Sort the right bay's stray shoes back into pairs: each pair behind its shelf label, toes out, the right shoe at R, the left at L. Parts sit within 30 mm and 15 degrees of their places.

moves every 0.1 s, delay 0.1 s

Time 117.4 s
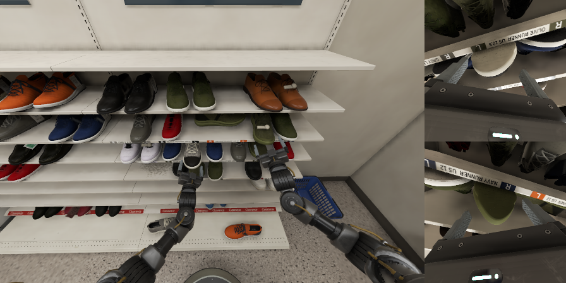C542 R571616384497496600416554500110e616623270 L472656380497499600416446497110e444641258 E500542

R501500501507487455500 L500500501501499547500
R500500501507488458500 L500500502501499543500
R500501502506489461486 L499500503501499539485
R500501508505492468500 L500500509502499532500
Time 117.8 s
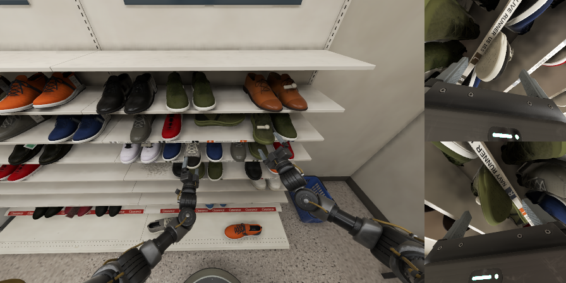C542 R570616384477495597464593496110e628613271 L472656380498496600464407496110e439640262 E500542

R501500517505495477475e505484516 L500500518503499524475
R501499524505498484500 L499500524503499517500
R501499524504499489460 L500501524502499511460
R500500517503500494460 L500500516501499506460
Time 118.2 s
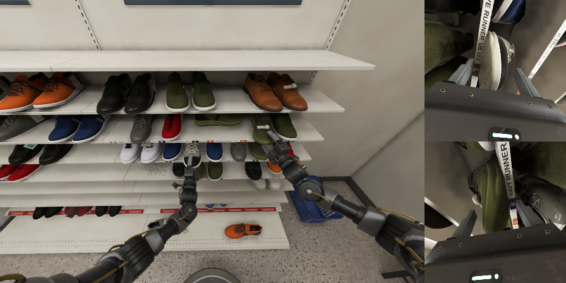C542 R571616391470496595495600502078e631606276 L472656387498492600497400492078e440637270 E500542

R500499507502500498460 L500499506501500502460
R500499500500500500460 L500500500500500500460
R500498499500500500490 L500499500500500500490
R500499499500500500490 L500499500500500500490
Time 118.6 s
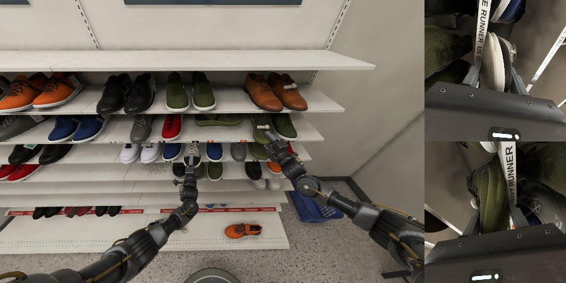C542 R571616394469496595499600504055e629606279 L472656391498491600500400491053e443635274 E500542

R500499500500500500490 L500499500500500500490
hold
hold
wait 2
R499497487 L500498488
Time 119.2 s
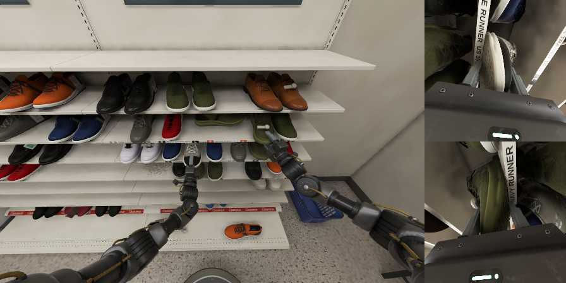C542 R571616394469496595499600504055e629606279 L472656391498491600500400491053e443635274 E500542

R499496473 L500497474
R498496454 L500497456e478513469
R497496442 L501496444
R496497435 L501498437
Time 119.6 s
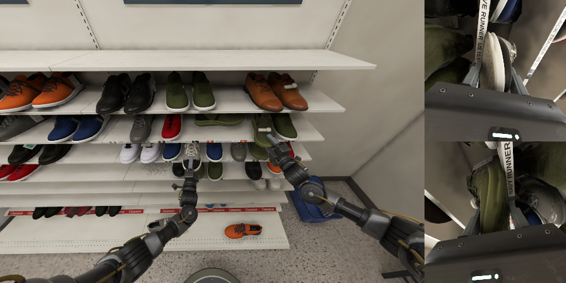C542 R571615381470497595499600503055e636605268 L472655378497492600500400492053e435640262 E500542

R497497434 L501498436
R497498435e515497463 L501498437
R497497436e512497465 L501497438
R496496435e510498464 L501497437
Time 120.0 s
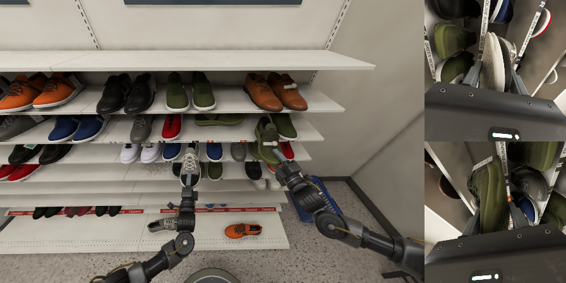C542 R570615358470497595499600503055e641605257 L473655355497492600500400492053e430643248 E500542

R496495436e508498463 L501496437
R495496446 L500496439
R491498458 L499496443
R478499474 L492498456
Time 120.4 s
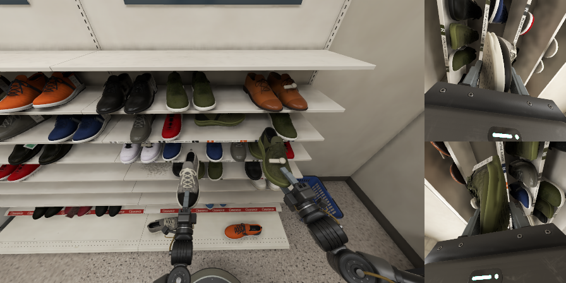C542 R568614331469497595499600503055e645604240 L473654327498492600500400492053e424643225 E500542

R464499488502499500500 L481498472
R449498496 L465498486
R438497499502498500500e445553506 L450498494e456488496
R433497498e435553507 L440498498502500500500
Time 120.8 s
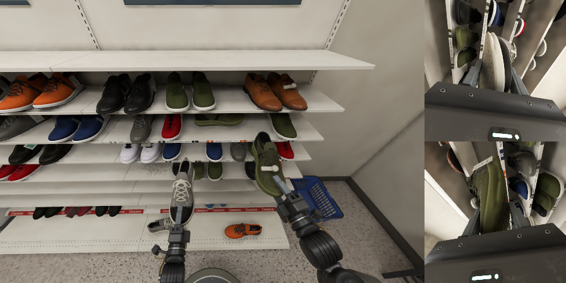C542 R556614326469497595499600503055e634616238 L466654316498492600500400492053e416641218 E500542

R433497498502498500500e431546506 L438498499
R434498498e427540503 L437498499
R435498498e427531502 L437497499
R435498498501498500500e428524501 L436498499
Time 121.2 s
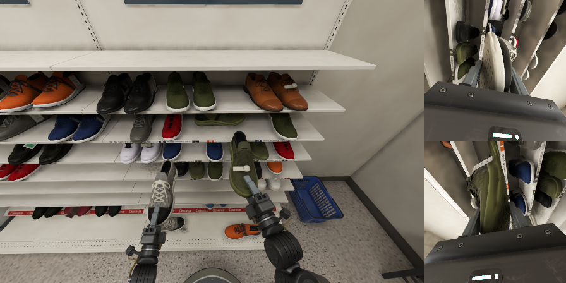C542 R525613325467496594499600504055e599639240 L438653315498492600500400492053e390631217 E500542

R434498498e431517501 L437498498
R435498498e433512502 L437498498
R436498497502499501500e435506502 L437497499
R437498497501498501500e440501502 L438498499
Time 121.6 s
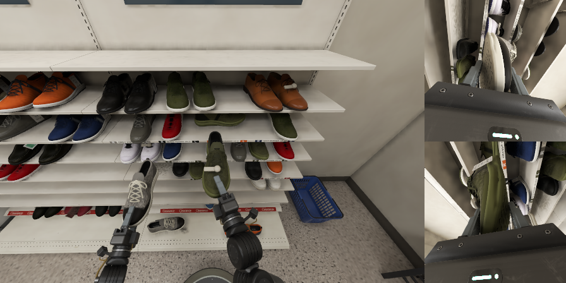C542 R502613325466496594499600504055e577644241 L415653315498492600500400492053e378622216 E500542

R441498498501498500500e446497502 L438497499
R453498499e458495503 L439497498
R468499498 L443497499
R485498498 L456498499
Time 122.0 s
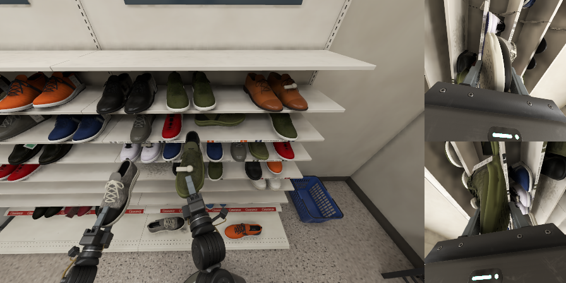C542 R478613324465496593499600504055e554643241 L389652314498492600500400492053e366610217 E500542

R497499499 L471497499
L487498499
L496498500
hold
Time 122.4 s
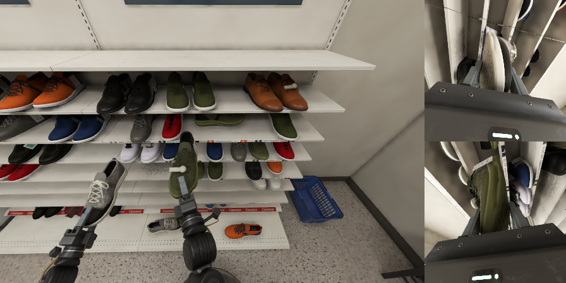C542 R474613324464496593499600504055e550643241 L375652314498492600500400492053e362605217 E500542

L500499500502500500500
L501499499
L501498499
R501500500 L501499499502500500500
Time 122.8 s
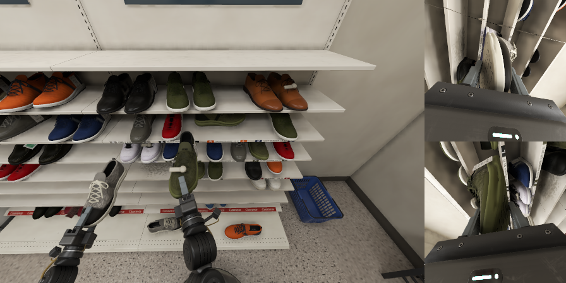C542 R474613324464496593499600504055e551643241 L375652314498491600500400491053e363606217 E500542

R501504500e501506502 L500504500e500507501
R500511499e501514501 L500512500e500513501
R500518499e501520501 L501518500e499519500
R500523500e502522500 L501523500e502524499
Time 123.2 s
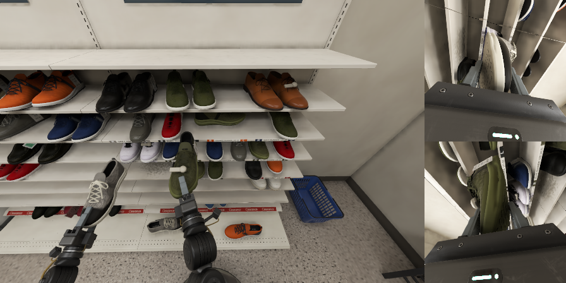C542 R474613324464496593499600504055e550643241 L375652314498491600500400491053e362606218 E500542

R501526500e503523500 L501526500e504527499
R501525499e503523500 L500525500e503526499
R501523499e502523501 L500522500e501524499
R500521500e501522501 L501520500e500522499
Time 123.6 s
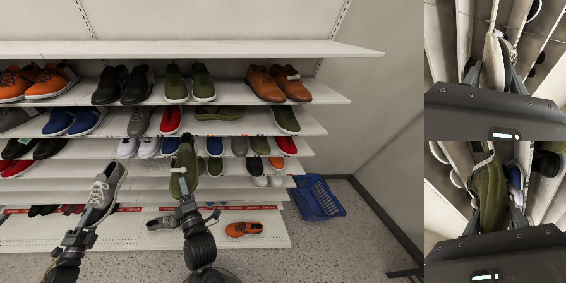C542 R474614324464496593498600504055e551644241 L375654314498491600500400491053e363608218 E500542

R500520500502500500500e501522501 L501520499e500522499
R501520499e501522501 L501520499e500522499
R501521499e501522501 L500521499e501523499
R501521500e501522501 L500520500e501522499
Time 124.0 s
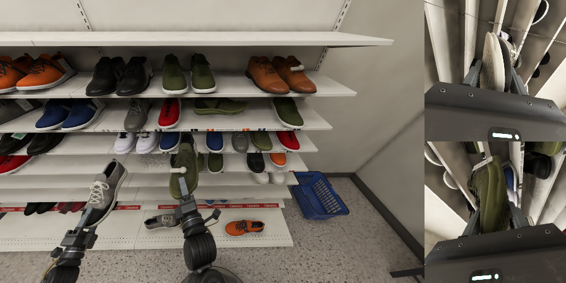C542 R474614324464495593499600505055e551643241 L375654314498491600500400491053e363607217 E500542

R500521500e500522501 L501521500e500523500
R500521499e500522501 L501521500e500522500
R500521499e500522501 L501521500e501523499
R501519500e500522501 L500519500e500521499
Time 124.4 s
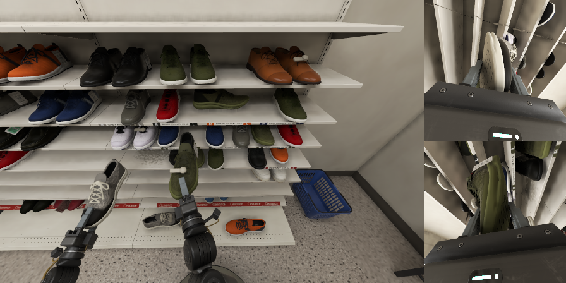C542 R473614324464495593499600505055e551644241 L375654314498491600500400491053e363608218 E500542

R501514500e498522501 L500515500e497518499
R501508499e498516501 L500508500e497512499
Re499506501
L501499499
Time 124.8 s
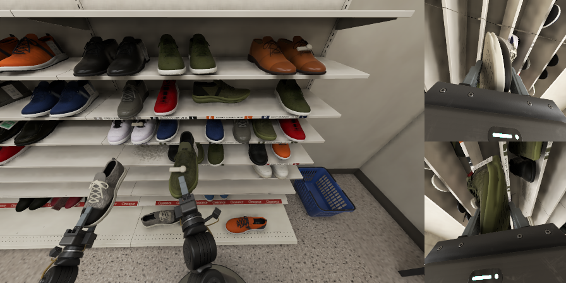C542 R474612324464495593499600504055e550643241 L375652314498491600500400491053e362606217 E500542

hold
hold
hold
R499500512 L501499512502500501500
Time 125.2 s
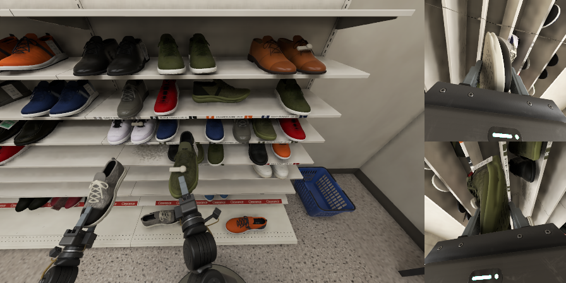C542 R474612324464495593499600505055e550643241 L375652314498491600500400491053e362606217 E500542

R499501526501501501500 L502500526
R499502538 L501500539502499501500
R500503542 L500502543
R500503546 L500503547
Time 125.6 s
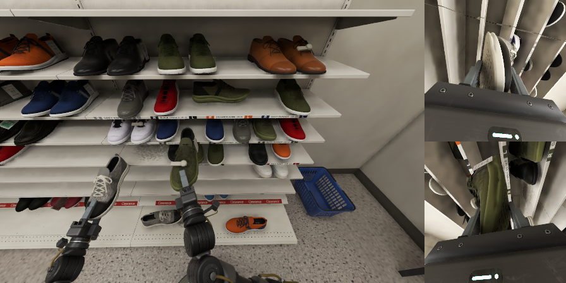C542 R473613333465495594498600504055e550642248 L375653323498490599501400490053e364609222 E500542

R500504549 L499504550
R500506554 L499505555
R500506557e501487542 L499505558
R500504559e499484543 L500503561
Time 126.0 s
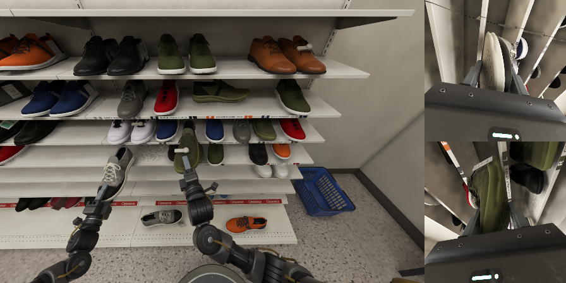C542 R472616356465495593498600504055e550637267 L375655347498490599501401490053e371618238 E500542

R501501560 L500500562
R501500556 L500499557
R501499549 L500499550
R500499538 L500499540
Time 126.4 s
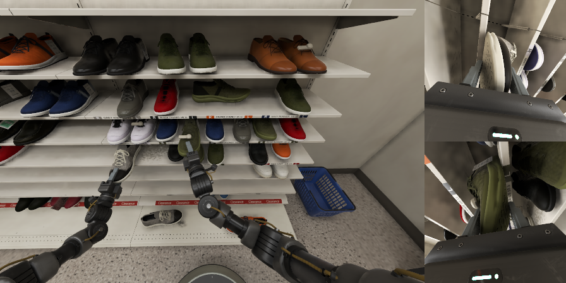C542 R472617380465495593498600505055e547629282 L375656372498490599501401490053e380622257 E500542

R501500528500500500540 L500499529500500500540
R501500514500500500540 L500500514499500500540
R501500504500500500540 L500500504500499500540
R500500499501500500540 L501500500501499500540
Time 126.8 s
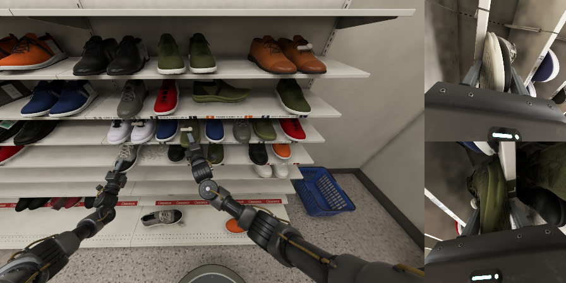C542 R472617390465495593498600504073e546626287 L374656382498491600501400491069e384622264 E500542

R500500500500500500530 L501499500501500500534
hold
hold
L500500499
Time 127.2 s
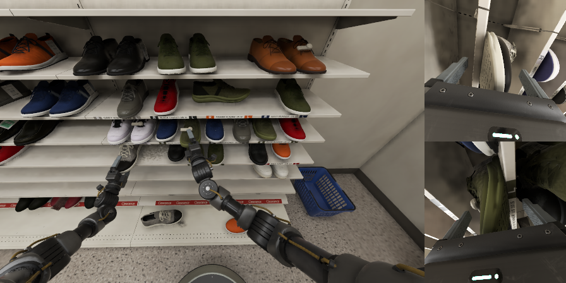C542 R472617390465495593498600504110e546626287 L374656382497490599501401490110e384622265 E500542

R500500501 L500500501
R500500511500499500500 L500500510498500500500
R500500522499498499500 L500499520496500500500
R500500532498497499500 L499499529495500500500
R500500535497496499500 L500499533495500500500
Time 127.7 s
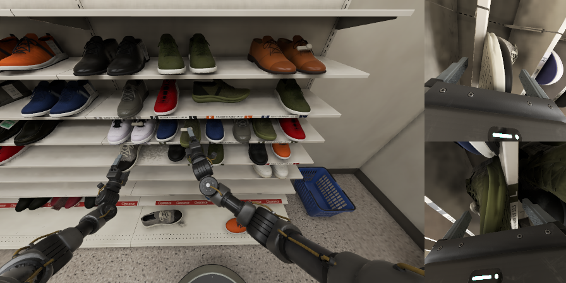C542 R472617394464496593498600504110e545624290 L374656386497492600501400492110e385621268 E500542

R500501532497496499500 L500499530495500500500
R502501524498497499500 L500499522495500500500
R506501503 L500500501
R511501481 L501500478
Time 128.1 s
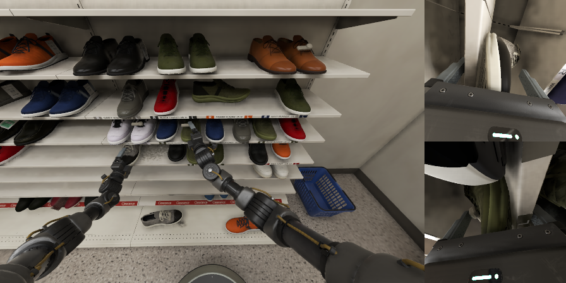C542 R472616407459499591499600501110e545617298 L374655398498499600501400499110e387618277 E500542

R518501459 L501501454e468499455
R524501446 L502498441
R527499442 L506498436
R526499444500500500500 L512497436501501500496
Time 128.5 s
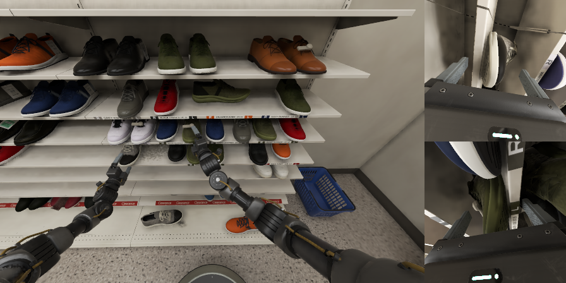C542 R478617394459500591500600500110e555626290 L375656382497500600501400500110e377618263 E500542

R524496456501500499500 L525495441501503500500
R524492470502499497500 L537493446501505500493
R530482490504498494500 L546491452501506500500
R539473504506497490500 L549491454500507500497
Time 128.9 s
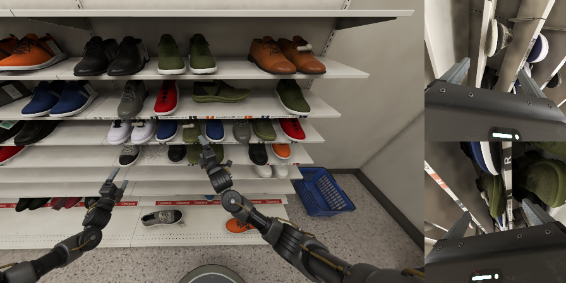C541 R489615376458500591502600501110e569634279 L384654358501500600501400500103e368614243 E500542

R549462512508497487500 L551490454501507500500e494495478
R553458512509497485500 L549490455501506500496
R557454510510497483500 L549491454501506500500
R556454506510498482500 L546491457501506500500
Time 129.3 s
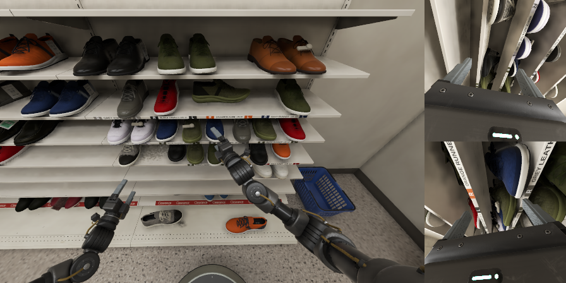C542 R507602378455498589519598511110e590627285 L404650339509501600501400501096e365612233 E500542

R556453501510499481500 L537492466501505500500
R555453497509500480500 L526495476501504499500
R553454494509501480500e561446502 L513497488
R549457492509501481500e555447496 L505499496
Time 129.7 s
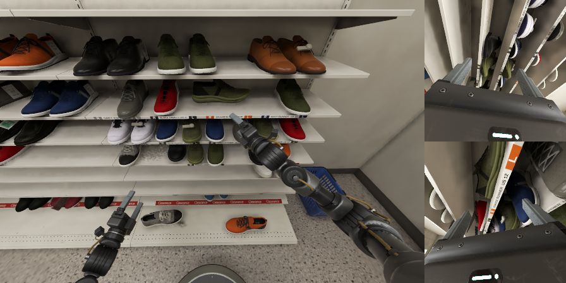C542 R530583379453499588544586525110e616610289 L419647325516500599501400500096e367613226 E500542

R538467493507501485500
R526477495504501490500
R512490498502500495500
R504496500
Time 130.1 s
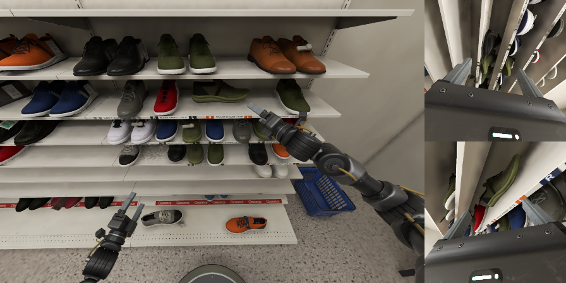C542 R547568377455500589563571532110e634591287 L420647324517500599500400500096e367613226 E500542

hold
hold
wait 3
R499501501
hold
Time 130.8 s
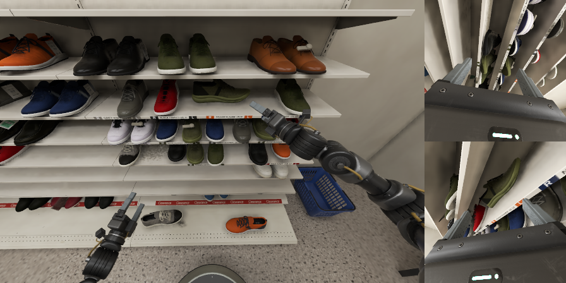C542 R547568377454500589563571532110e634591287 L420647324517500599500400500096e367613226 E500542

hold
hold
hold
Re504491502
Re507485502
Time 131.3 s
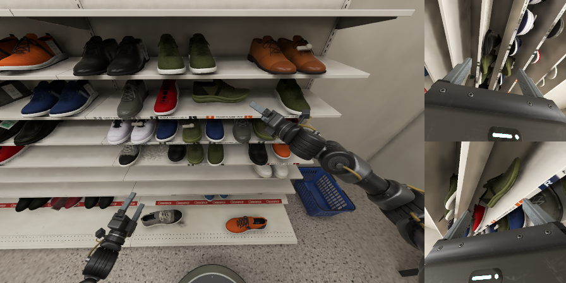C542 R547568377454500589563571532110e634591287 L420647324517500599500400500096e367613226 E500542

R500499502
R500499512
R499499525
R499499541
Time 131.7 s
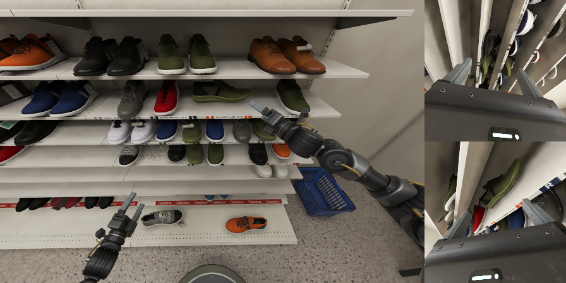C541 R547568380454500589563571533110e635588289 L420647324517500599500400500096e367613226 E500542

R499499553
R499500559
R499500560
R500500560
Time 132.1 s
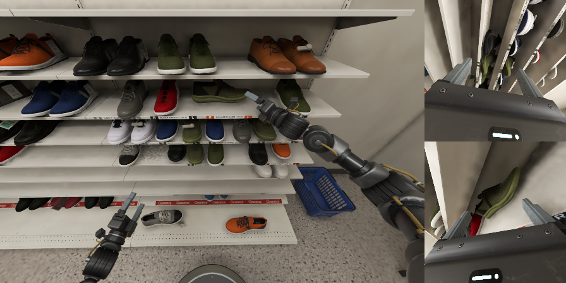C542 R546568402454500589563571533110e627587298 L420647324517500599500400500096e367613226 E500542

R500500560
R500500560
R499500557
R498500552
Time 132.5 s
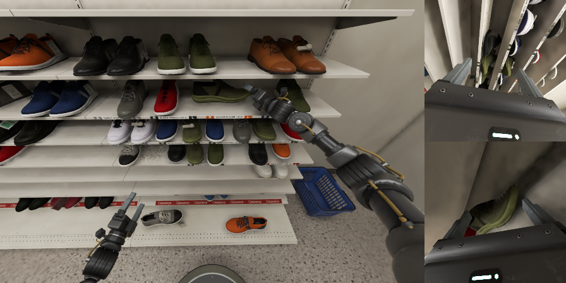C542 R546568427454500589562571533110e613583311 L420647324517500599500400500096e367613226 E500542

R496500544
R493500535
R489500528
R488500523
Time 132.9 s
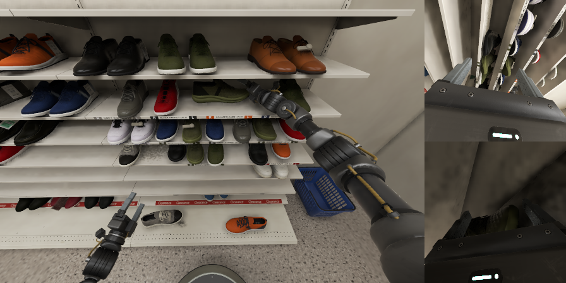C542 R543568445454500589563571533110e593573323 L420647324517500599500400500096e367613226 E500542

R488499517
R491499499
R494500480
R498500464
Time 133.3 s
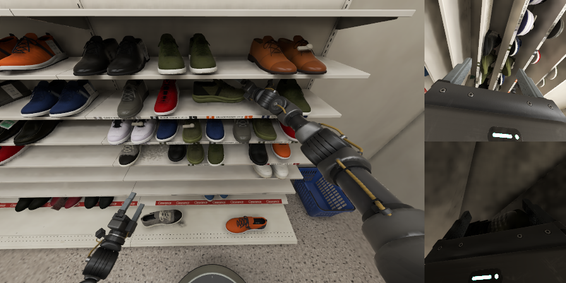C542 R539568447454500589563571533110e587570325 L421647324517500599500400500096e368613225 E500542

R497500457
R493499455500500500500
R489499454
R484499456
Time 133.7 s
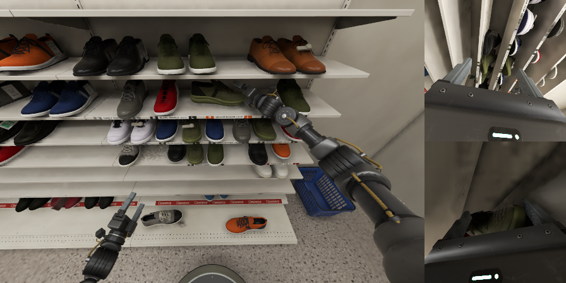C542 R537568428455501589563571532110e604582315 L420647324517500599500400500096e367613226 E500542

R481500458
R476500461
R470500464
R465500469
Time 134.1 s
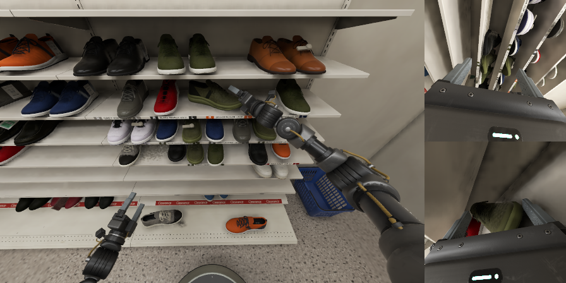C542 R528568411455500589563571532110e607588311 L420647324517500599500400500096e367613226 E500542

R467500475e489506503
R481500480
R498500479
R514500469
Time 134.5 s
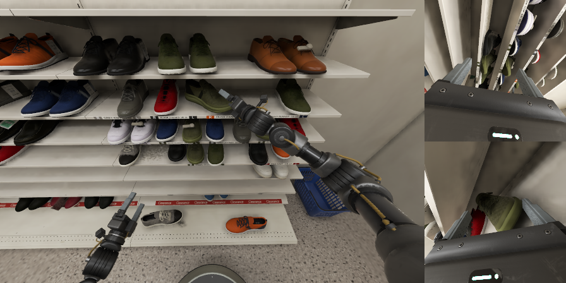C542 R520568401455500589563571532110e607590311 L420647324517500599500400500096e367613226 E500542

R520500458
R519500451500500502500
R512502452499500505500
R504508466497501511500
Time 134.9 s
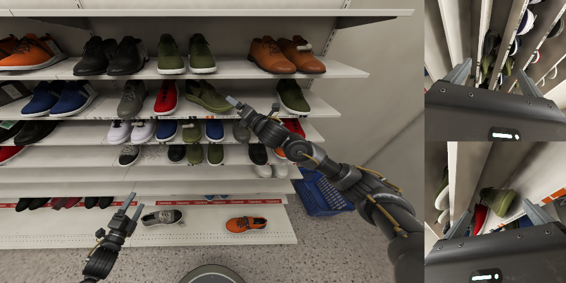C542 R527568385455500589562572532110e615593304 L420647324517500599500400500096e367613226 E500542

R497513481495502519500
R491519492494502527500
R488523497493503533500
R487526498492504536500
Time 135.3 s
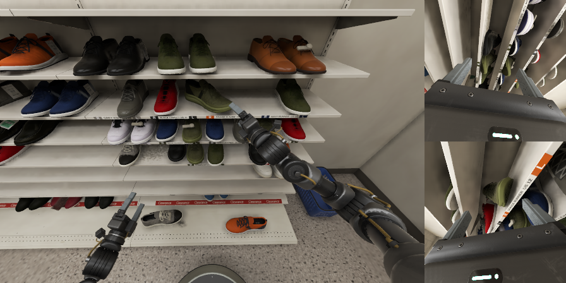C542 R524575377458492591533592523110e609611294 L420647324517500599500400500096e367613226 E500542

R488525498491504536500
R488525498491504535500e455536478
R488526498491504536500e454532478
R488526498492504535500e454528477
